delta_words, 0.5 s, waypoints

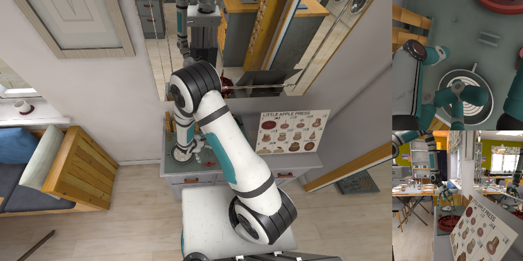R 20 874 493, 27 82 51, -50 57 -65, 102, tips 0 -30 147, 110 -36 130, 69 94 130, -18 25 146, 20 7 93. Base. Camera 1017, 0 83 55, 100 0 0

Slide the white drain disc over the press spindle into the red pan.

R left 42 down 17 near 2 tipnear 10 ccw 43 tipright 33 open 1i502499499m500501500r501501500l500500500 B500500500
